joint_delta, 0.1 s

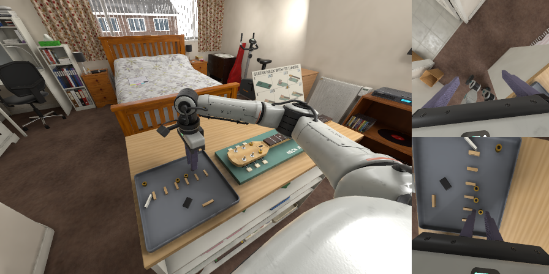R joints 77 41 -75 96 -99 98 -33, 485 -203 42, 0 0 -100, 100 -7 0, 26. L joints 121 59 -103 99 -72 101 -92, 439 322 202, 0 0 -100, 74 -68 0, 128. Torso joints 369. Base. Camera 142 -47 471, 66 -42 -62, -54 -84 0

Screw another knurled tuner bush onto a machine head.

R500500500501500501505500
